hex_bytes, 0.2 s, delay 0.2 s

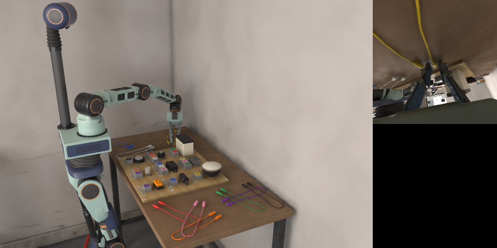R -83 849 1999, 0 71 -70, 100 0 -1, 22. Base. Camera 873, 0 35 94, 100 1 0

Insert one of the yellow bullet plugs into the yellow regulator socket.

80080080080A7FA81DFFF800800800
